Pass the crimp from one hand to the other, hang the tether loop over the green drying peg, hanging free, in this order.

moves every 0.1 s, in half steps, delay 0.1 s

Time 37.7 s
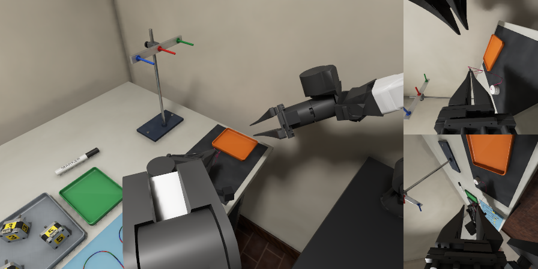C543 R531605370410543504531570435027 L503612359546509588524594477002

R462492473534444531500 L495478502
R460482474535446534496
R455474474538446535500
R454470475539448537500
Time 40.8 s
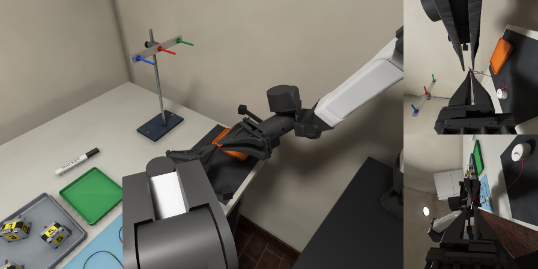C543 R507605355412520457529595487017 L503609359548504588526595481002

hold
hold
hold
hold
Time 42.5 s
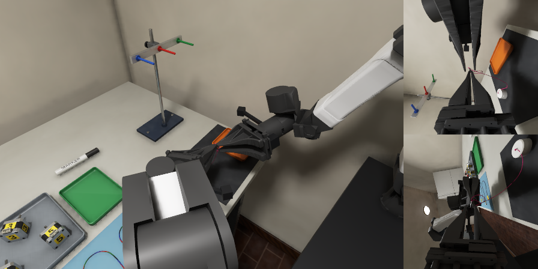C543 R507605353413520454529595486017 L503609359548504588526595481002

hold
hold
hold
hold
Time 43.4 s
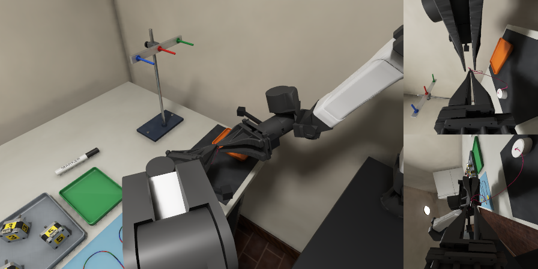C543 R507605353413520454529595486017 L503609359548504588526595481002

hold
hold
hold
hold
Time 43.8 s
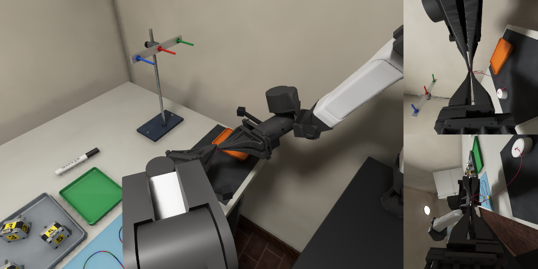C543 R507605353413520454529595485003 L503609359548504588526595481002

L495504502502500499514
hold
hold
hold
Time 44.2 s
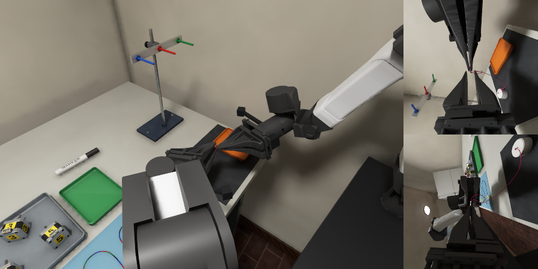C543 R507605353413520454529595485003 L503609359548504588526595481016

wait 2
R501492497501498502500 L492492486505500502500
R507482506505504502500 L486482469506500504503
R508460518511512504500 L477478449507502506500
R506436532519520507500 L468478433
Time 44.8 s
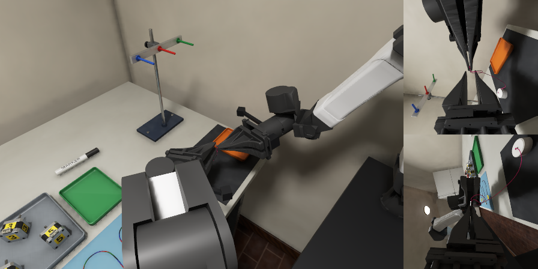C543 R507604354413520455529595486003 L503610357548505588526594480019

R495412548526530510500 L466468434
R482402563532538512500 L470458443
R467416578533546509500 L481458454
R452430592534550507500 L492464462514504507500
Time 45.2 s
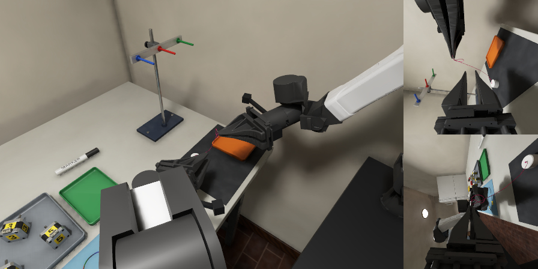C543 R507594358408519465523597492003 L497610350547506588527594479019

R443438598533552505500 L497468473
R445444602534554502500
R455450604534554502500 L499470487
R465456606531554501500
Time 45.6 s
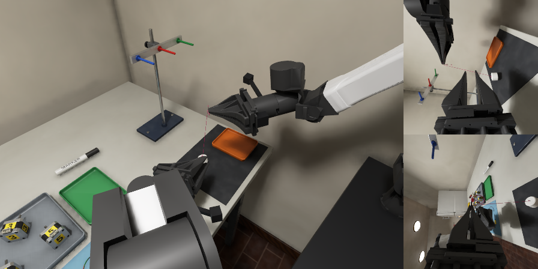C543 R499582371402517491517598503003 L497609347548505588527594480019

R480454606531554501500
R491444605532552503500
R498430606534552507500
R504420606535550510500
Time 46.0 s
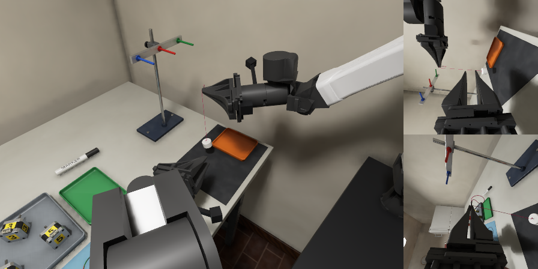C543 R497575384402514515516598512003 L497609346548506587525594479019

R505426603533548509500
R501436598533546509500
R493444595530542508500
R483452593527540507500
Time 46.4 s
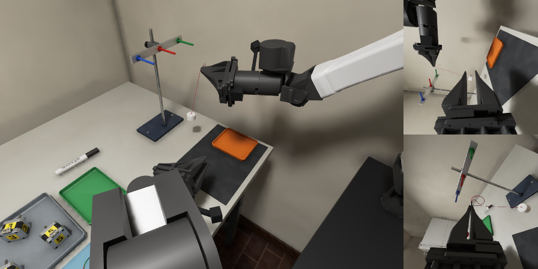C543 R497566395406507534515596522003 L497609346548506588526594480019

R472464583522534505500
R466476570519528503500
R467490554513520501500
R472500541510516498500
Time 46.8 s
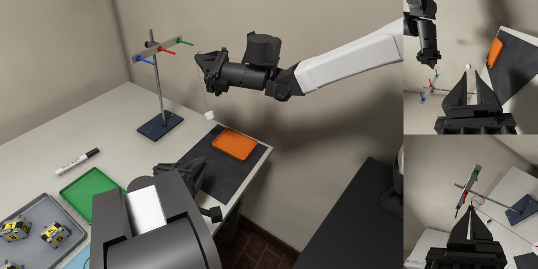C543 R492562405411503545517595527003 L497609346548506588526594480019

R482504528
hold
R493502514503506497500
hold
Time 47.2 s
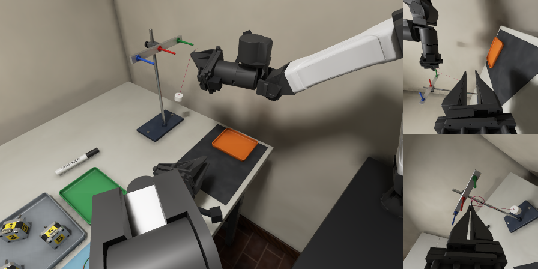C543 R491563407412502548518594528003 L497609346548505588526594480019

hold
hold
hold
hold
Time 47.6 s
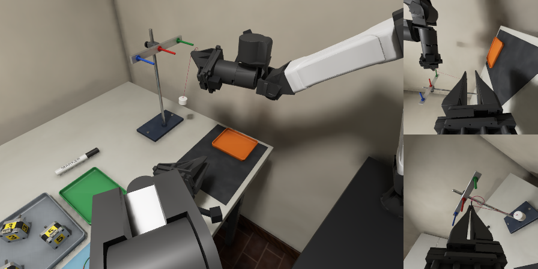C543 R491562407413502549518594528003 L497609346548505588526594480019

hold
hold
hold
hold
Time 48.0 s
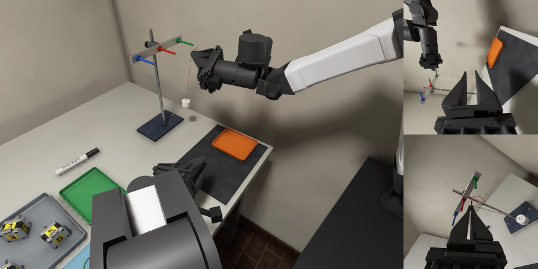C543 R491562407413502549518594528003 L497609346548505588526594480019

hold
hold
R492504510501500497500
R489504514501498497500
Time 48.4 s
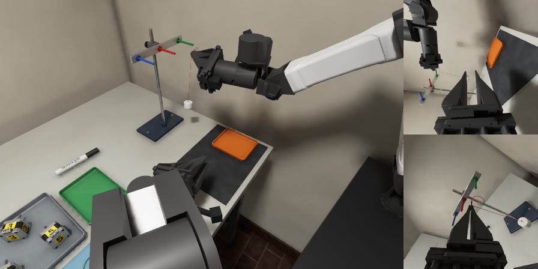C543 R491562407413502549518594528003 L497609346548505588526594480019

R485498520501496497500
R483494525504496498500
R485492529
R490494531
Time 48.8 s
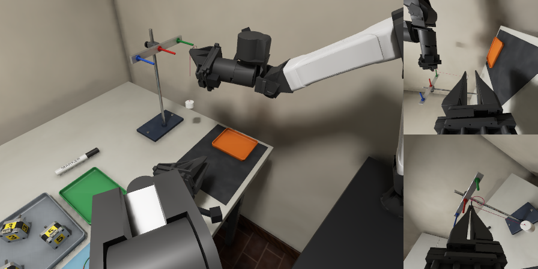C543 R490560409412501548517594530003 L497609346548505588526594480019

R492500526501500497500
R492502521
R490508516501498497500
hold
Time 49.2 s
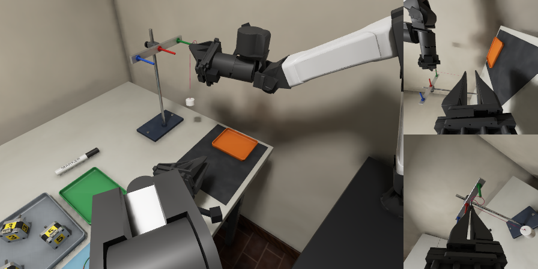C543 R490558411412500548516594530003 L497609346548505588526594480019

hold
hold
hold
hold
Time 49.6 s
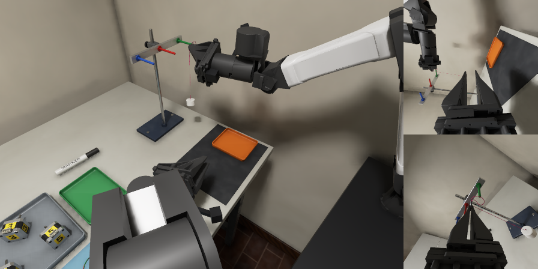C543 R489559411412500548517594530003 L497609346548505588526594480019

hold
hold
hold
hold
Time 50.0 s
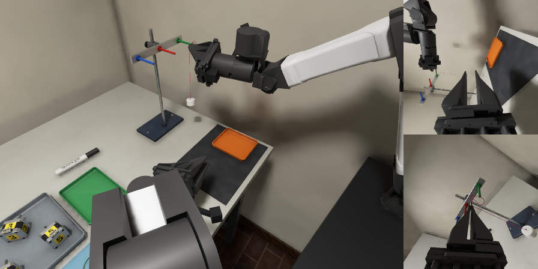C543 R489559411412500548517594530003 L497609346548505588526594480019

hold
hold
R495506513501500497500
R497504517
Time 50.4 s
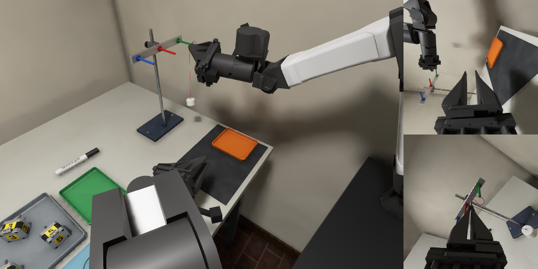C543 R489559411412500548516594530003 L497609346548505588526594480019

R495502522
R491500524502500499500
R487502525
R484508523
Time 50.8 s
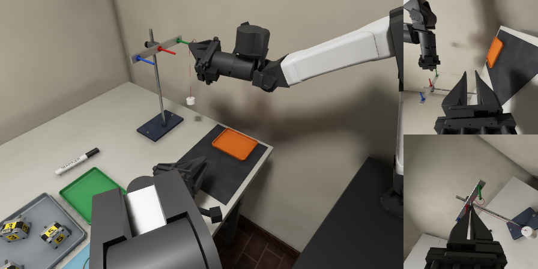C543 R489558413412499548516594531003 L497609346548505588526594480019

R481512522501498497500
R478514523
R474512529501496497500
R469512534
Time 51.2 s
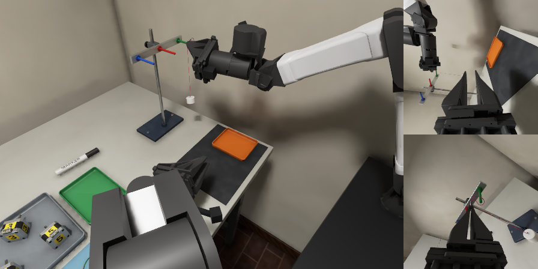C543 R487558414412499548515594531003 L497609346548505588526594480019

R471512533
R474514529501498497500
hold
hold
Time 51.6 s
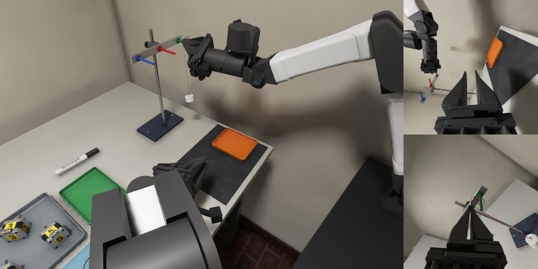C543 R484557417412497547514594532003 L497609346548505588526594480019

hold
hold
hold
hold
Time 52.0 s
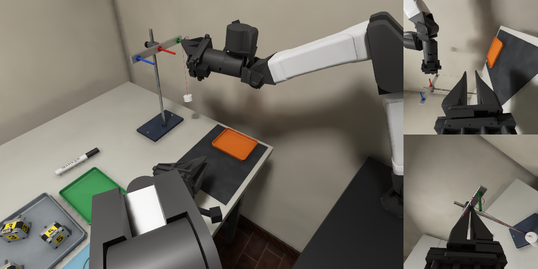C543 R484558417412498547514594532003 L497609346548505588526594480019

hold
hold
hold
hold
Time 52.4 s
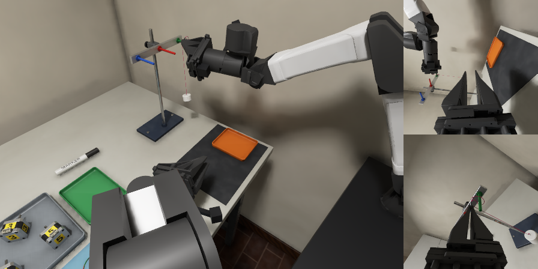C543 R484558417412498547514594532003 L497609346548505588526594480019

hold
hold
hold
R490528502500500496500
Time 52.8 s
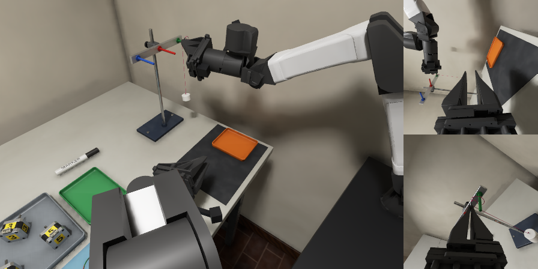C543 R484558417412498547514594532003 L497609346548505588526594480019

R489546494499502494500
R485558491
R485566491499502492500
R495576502499504492500
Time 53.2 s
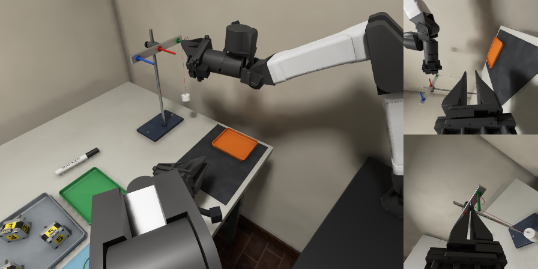C543 R483559417412498547515594532003 L497609346548505588526594480019

R501580508497504493500
R504574509498502495500
R503564507498498496500
R503554507
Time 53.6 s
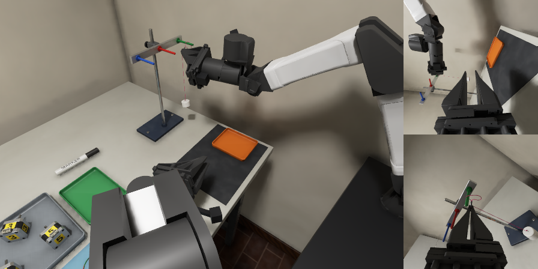C543 R483567418412501548517594530003 L497609346548505588526594480019

R502544504
hold
hold
hold
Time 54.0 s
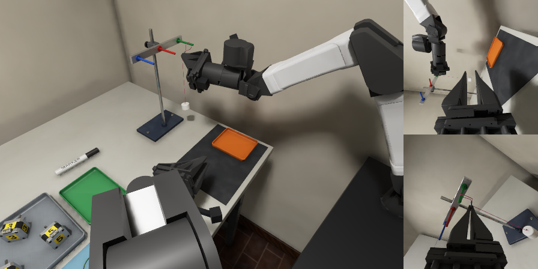C543 R483568417412500548516594531003 L497609346548505588526594480019

R501532506
hold
hold
R494524511
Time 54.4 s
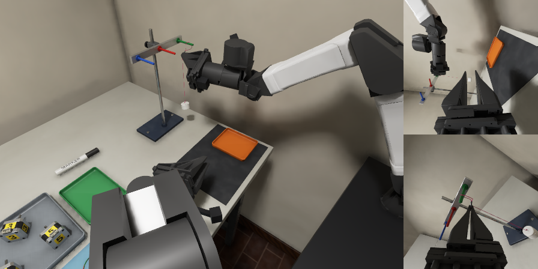C543 R483568417412499548516594531003 L497609346548505588526594480019

R488516517500498496500
R485512520
R482510523501498497512
hold
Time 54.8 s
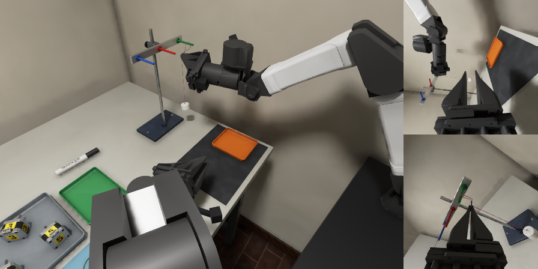C543 R482568418412499547516594531004 L497609346548505588526594480019

hold
hold
hold
hold
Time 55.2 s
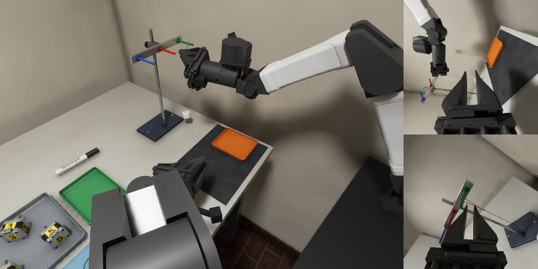C543 R482567419412498547515594531015 L497609346548505588526594480019

hold
hold
hold
hold
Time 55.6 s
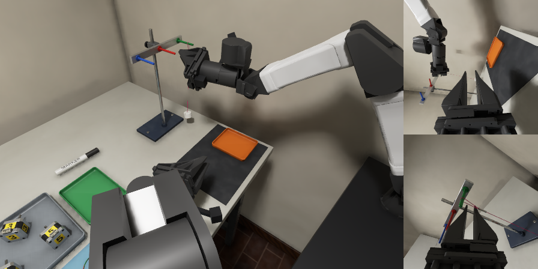C543 R482567419412498547515594531015 L497609346548505588526594480019

hold
hold
hold
hold
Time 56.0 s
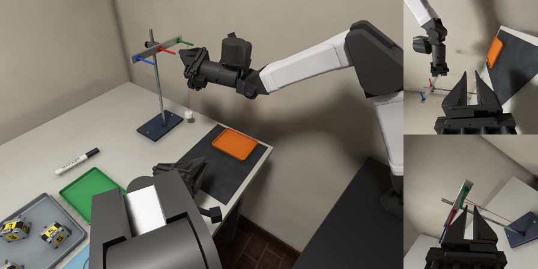C543 R482567419412498547515594531015 L497609346548505588526594480019

hold
hold
hold
hold
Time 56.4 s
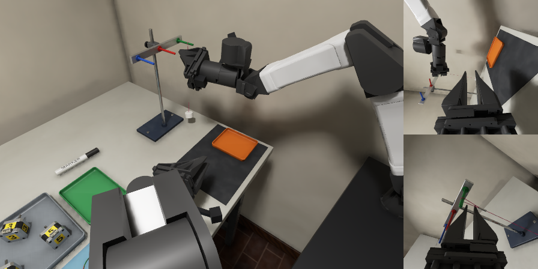C543 R482567419412498547515594531015 L497609346548505588526594480019

hold
hold
hold
hold
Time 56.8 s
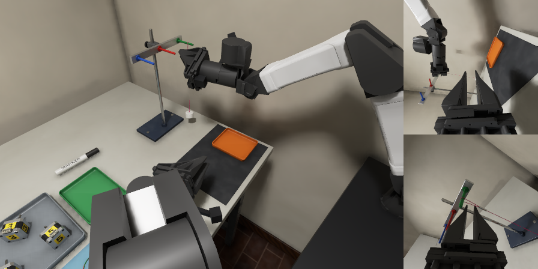C543 R482567419412498547515594531015 L497609346548505588526594480019

hold
hold
hold
hold
